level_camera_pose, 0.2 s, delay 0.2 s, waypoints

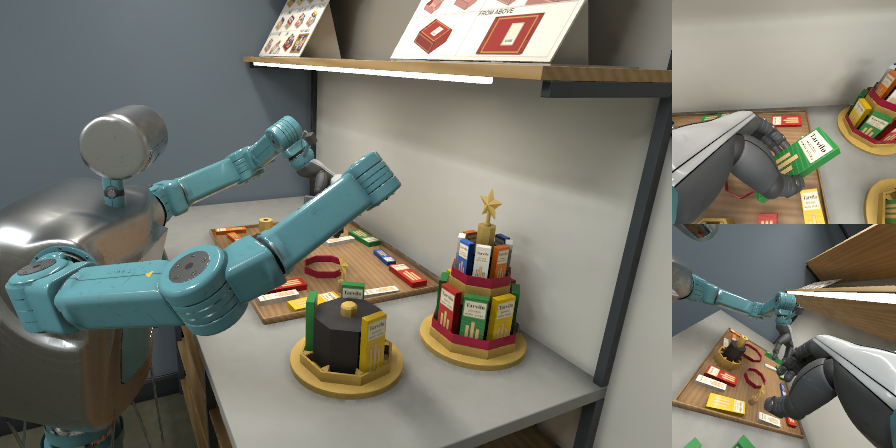R 9 291 876, -13 89 45, -7 -46 89, 36, tips 15 22 125, 22 72 126, 4 72 126. L 6 350 1127, 22 82 -54, -69 -26 -68, 40, tips 15 -19 124, 21 -74 125, 4 -74 125. Base. Camera 568, 1 32 95, 100 -3 0
R502573469487589545493454589036t500500500i500500500m500500500 L502587532522582446431474432040t500500500i500500500m500500500 B500500500

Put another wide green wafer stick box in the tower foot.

R500568468484583553489445583036 L498583519522577440421478443027t500490498i500506499m500504499
